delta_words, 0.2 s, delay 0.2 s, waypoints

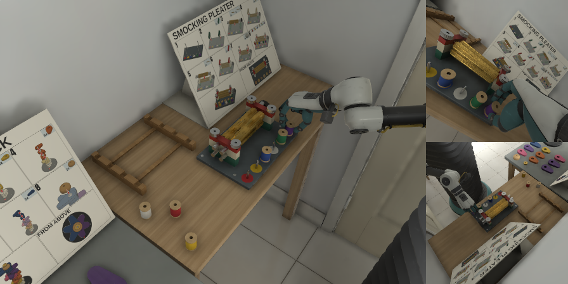R 251 741 808, -14 99 10, -79 -17 59, 24, tips 15 26 124, 24 65 126, 6 66 126, -10 42 56, -22 42 51. Base. Camera 789, 2 71 70, 100 -3 0

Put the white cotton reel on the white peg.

R right 0 open 10t500496500i499506500m500506499r500498506l500498504 B501500500
